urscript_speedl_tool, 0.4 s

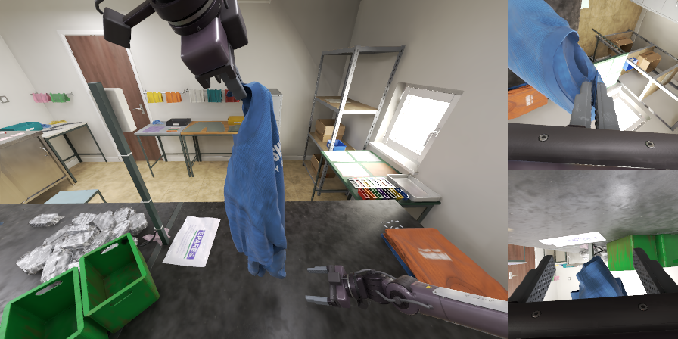R 203 679 298, -81 52 27, -32 -1 -95, 86. L -28 40 328, 30 71 64, -12 -63 76, 4. Base. Head 0 32. Camera 830, 0 53 85, 100 0 0

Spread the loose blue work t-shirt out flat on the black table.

speedl(in_tool([-0.044, 0.001, 0.096, -0.03, -0.39, -0.03]), a=5) # right
rq_move(55) # right
speedl(in_tool([0.000, 0.000, 0.000, 0.00, 0.00, 0.00]), a=5) # left
rq_move(255) # left
set_base([0.000, 0.000, 0.000])
set_head([0.00, 0.00])
